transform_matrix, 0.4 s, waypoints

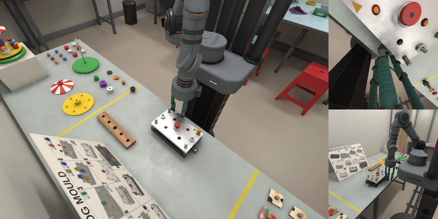R 270 35 31, 0 0 -100, 100 -1 0, 45. Base. Camera 694 293 657, -48 -41 -78, -67 74 3
matrix: 0.005 1.000 0.000 0.270 1.000 -0.005 0.000 0.035 0.000 0.000 -1.000 0.031; gripper: 0.045
base: 0.000 0.000 0.000

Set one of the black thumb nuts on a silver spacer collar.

matrix: 0.006 1.000 0.000 0.270 1.000 -0.006 -0.008 0.034 -0.008 0.000 -1.000 0.028; gripper: 0.005
